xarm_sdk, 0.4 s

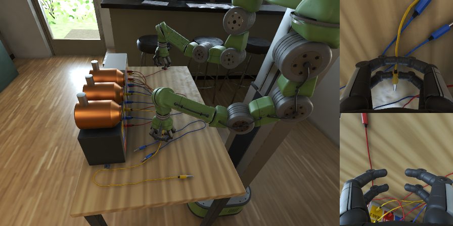R 393 -521 98, -1 0 -100, -65 76 1, 34, tips 18 -25 131, 18 25 130, -18 25 130, -18 -25 131. L 445 68 18, -1 -3 -100, 96 -27 0, 0, tips 18 5 129, 18 -4 129, -18 -13 128, -18 10 128. Base. Camera 519 620 672, -14 -74 -66, -99 13 6
right.set_servo_cartesian([392.6, -521.3, 98.4, 179.7, -0.5, -139.5])
right.set_gripper_position(227)
right.move_thumb(18.5, -25.0, 130.9)
right.move_index(18.4, 24.6, 130.4)
right.move_middle(-18.4, 24.9, 130.5)
right.move_ring(-18.4, -24.8, 130.7)
left.set_servo_cartesian([445.0, 67.6, 17.7, -179.8, 1.8, 74.1])
left.set_gripper_position(0)
left.move_thumb(18.1, 5.0, 128.7)
left.move_index(18.4, -4.3, 128.6)
left.move_middle(-18.4, -12.8, 128.1)
left.move_ring(-18.4, 9.9, 128.2)
base.move(0.0, 0.0, 0.0)

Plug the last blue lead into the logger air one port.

right.set_servo_cartesian([392.5, -521.3, 98.4, 179.7, -0.5, -139.5])
right.set_gripper_position(225)
right.move_thumb(18.5, -24.9, 131.0)
right.move_index(18.4, 24.8, 130.3)
right.move_middle(-18.4, 25.4, 130.4)
right.move_ring(-18.4, -25.4, 130.6)
left.set_servo_cartesian([445.5, 98.9, 38.5, -179.8, 1.8, 73.9])
left.move_thumb(18.2, -12.9, 114.2)
left.move_index(18.4, 23.3, 104.0)
left.move_middle(-18.4, 15.0, 106.7)
left.move_ring(-18.4, -17.5, 105.4)
base.move(-0.1, 0.0, 0.0)
